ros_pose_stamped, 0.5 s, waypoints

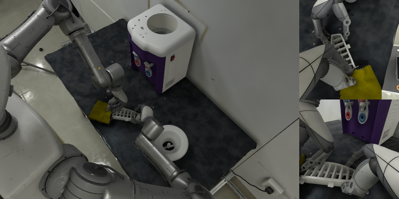R 481 -27 28, -21 53 -82, 93 36 0, 39, tips 14 22 134, 25 78 135, 6 75 135, -11 72 131. L 418 79 51, -56 32 -77, -42 69 59, 2, tips 16 -35 136, 22 -53 135, 7 -54 137, -11 -51 131. Base. Camera 100 -424 1088, 41 32 -85, 64 -77 1
right_pose: {position: {x: 0.4809, y: -0.0268, z: 0.0282}, orientation: {x: -0.538, y: -0.788, z: -0.170, w: 0.248}}
right_gripper: {position: 0.0387}
right_thumb: {thumb_x: 0.0138, thumb_y: 0.0215, thumb_z: 0.1340}
right_index: {index_x: 0.0254, index_y: 0.0777, index_z: 0.1354}
right_middle: {middle_x: 0.0063, middle_y: 0.0750, middle_z: 0.1349}
right_ring: {ring_x: -0.0115, ring_y: 0.0715, ring_z: 0.1313}
left_pose: {position: {x: 0.4176, y: 0.0786, z: 0.0507}, orientation: {x: 0.301, y: -0.891, z: -0.256, w: 0.225}}
left_gripper: {position: 0.0024}
left_thumb: {thumb_x: 0.0158, thumb_y: -0.0350, thumb_z: 0.1356}
left_index: {index_x: 0.0222, index_y: -0.0534, index_z: 0.1353}
left_middle: {middle_x: 0.0073, middle_y: -0.0536, middle_z: 0.1366}
left_ring: {ring_x: -0.0114, ring_y: -0.0507, ring_z: 0.1310}
base: {forward: 0.0000, left: 0.0000, turn_left: 0.000}

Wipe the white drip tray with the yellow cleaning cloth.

right_pose: {position: {x: 0.4811, y: -0.0274, z: 0.0283}, orientation: {x: -0.541, y: -0.785, z: -0.171, w: 0.247}}
right_gripper: {position: 0.0241}
right_thumb: {thumb_x: 0.0128, thumb_y: 0.0404, thumb_z: 0.1300}
right_index: {index_x: 0.0240, index_y: 0.0676, index_z: 0.1335}
right_middle: {middle_x: 0.0061, middle_y: 0.0702, middle_z: 0.1332}
right_ring: {ring_x: -0.0117, ring_y: 0.0699, ring_z: 0.1305}
left_pose: {position: {x: 0.4183, y: 0.0856, z: 0.0478}, orientation: {x: 0.301, y: -0.892, z: -0.253, w: 0.224}}
left_gripper: {position: 0.0000}
left_thumb: {thumb_x: 0.0209, thumb_y: -0.0762, thumb_z: 0.1166}
left_index: {index_x: 0.0192, index_y: -0.0314, index_z: 0.1253}
left_middle: {middle_x: 0.0052, middle_y: -0.0406, middle_z: 0.1296}
left_ring: {ring_x: -0.0113, ring_y: -0.0509, ring_z: 0.1317}
base: {forward: 0.0001, left: 0.0002, turn_left: 0.000}
